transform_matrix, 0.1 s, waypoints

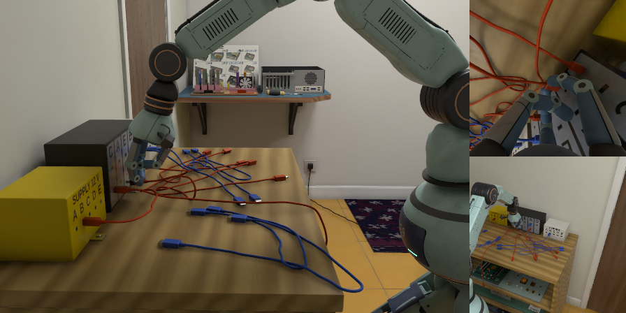R 621 47 866, 27 1 -96, 96 -3 27, 19, tips 0 29 101, 12 1 143, -11 2 143. Base. Camera 405 944 1160, 2 -96 -26, -100 -2 -1
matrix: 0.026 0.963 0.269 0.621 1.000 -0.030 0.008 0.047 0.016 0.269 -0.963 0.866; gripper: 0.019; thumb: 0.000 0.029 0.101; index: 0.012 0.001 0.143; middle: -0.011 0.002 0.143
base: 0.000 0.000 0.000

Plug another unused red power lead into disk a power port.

matrix: 0.064 0.963 0.261 0.629 0.998 -0.061 -0.020 0.045 -0.003 0.262 -0.965 0.866; gripper: 0.004; thumb: 0.000 0.028 0.101; index: -0.007 0.000 0.133; middle: 0.008 0.001 0.133
base: 0.000 0.000 0.001
